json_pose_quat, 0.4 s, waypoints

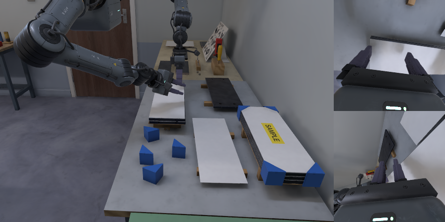R 395 -219 157, 73 49 -46, -25 -44 -86, 24. L 387 4 117, 1 -15 -99, 1 -99 15, 94. Base. Camera 389 -1183 554, -5 88 -46, 100 6 0
{"right": {"position": [0.395, -0.219, 0.157], "rotation": [0.426, -0.796, 0.313, -0.294], "gripper": 0.024}, "left": {"position": [0.387, 0.004, 0.117], "rotation": [0.073, 0.997, 0.006, 0.003], "gripper": 0.094}, "base": [0.000, 0.000, 0.000]}

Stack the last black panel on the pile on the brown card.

{"right": {"position": [0.473, -0.161, 0.164], "rotation": [0.356, -0.890, 0.214, -0.188]}, "left": {"position": [0.466, 0.091, 0.111], "rotation": [0.113, 0.994, 0.008, 0.003]}}
